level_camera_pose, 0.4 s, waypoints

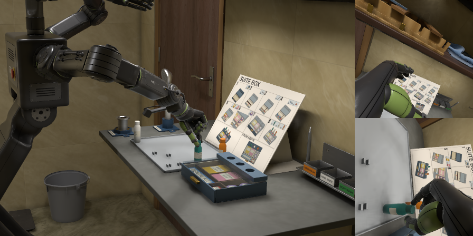R 80 509 1631, 44 89 -11, 30 -3 95, 14, tips 15 27 124, 15 67 125, 6 43 74, -10 40 66, -21 39 60. L -138 49 1838, 65 39 -65, -71 2 -70, 96, tips 15 12 123, 21 -106 124, 4 -106 125, -13 -107 122, -28 -104 102. Camera 598, 0 25 97, 100 -2 0
R520627658544589489530497595014t500500500i500500500m500500500r500500500l500500500 L465512710565539435429502430096t500500500i500500500m500500500r500500500l500500500

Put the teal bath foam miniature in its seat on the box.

R520627658545589489530497595005t500505500i501493500l501500499 L466512710565539435429502430096
